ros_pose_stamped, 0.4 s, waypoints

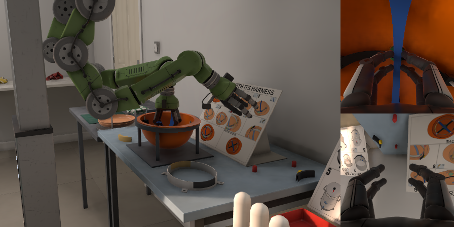R 547 -318 1037, 74 -19 -64, 16 98 -11, 53, tips 19 -34 147, 18 34 147, -18 34 146, -18 -34 147. L 392 -5 907, -1 1 -100, 76 -65 -1, 14, tips 18 15 146, 18 -14 146, -18 -15 146, -18 15 147. Base. Camera -187 -1293 1293, 41 89 -22, 91 -42 -2
right_pose: {position: {x: 0.5469, y: -0.3177, z: 1.0368}, orientation: {x: 0.050, y: 0.905, z: -0.082, w: 0.415}}
right_gripper: {position: 0.0525}
right_thumb: {thumb_x: 0.0186, thumb_y: -0.0344, thumb_z: 0.1468}
right_index: {index_x: 0.0184, index_y: 0.0341, index_z: 0.1465}
right_middle: {middle_x: -0.0184, middle_y: 0.0343, middle_z: 0.1464}
right_ring: {ring_x: -0.0184, ring_y: -0.0344, ring_z: 0.1466}
left_pose: {position: {x: 0.3922, y: -0.0055, z: 0.9071}, orientation: {x: -0.908, y: -0.418, z: 0.001, w: 0.005}}
left_gripper: {position: 0.0138}
left_thumb: {thumb_x: 0.0184, thumb_y: 0.0154, thumb_z: 0.1464}
left_index: {index_x: 0.0184, index_y: -0.0144, index_z: 0.1464}
left_middle: {middle_x: -0.0184, middle_y: -0.0150, middle_z: 0.1461}
left_ring: {ring_x: -0.0184, ring_y: 0.0148, ring_z: 0.1466}
base: {forward: 0.0000, left: 0.0000, turn_left: 0.000}

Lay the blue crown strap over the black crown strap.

right_pose: {position: {x: 0.5469, y: -0.3178, z: 1.0368}, orientation: {x: 0.050, y: 0.905, z: -0.083, w: 0.415}}
right_gripper: {position: 0.0528}
right_index: {index_x: 0.0184, index_y: 0.0344, index_z: 0.1466}
right_middle: {middle_x: -0.0184, middle_y: 0.0342, middle_z: 0.1464}
right_ring: {ring_x: -0.0184, ring_y: -0.0343, ring_z: 0.1467}
left_pose: {position: {x: 0.3925, y: -0.0052, z: 0.8951}, orientation: {x: -0.906, y: -0.424, z: 0.005, w: 0.014}}
left_gripper: {position: 0.0004}
left_thumb: {thumb_x: 0.0184, thumb_y: 0.0106, thumb_z: 0.1449}
left_index: {index_x: 0.0184, index_y: -0.0064, index_z: 0.1437}
left_middle: {middle_x: -0.0184, middle_y: -0.0076, middle_z: 0.1437}
left_ring: {ring_x: -0.0184, ring_y: 0.0071, ring_z: 0.1438}
base: {forward: 0.0005, left: -0.0006, turn_left: 0.000}
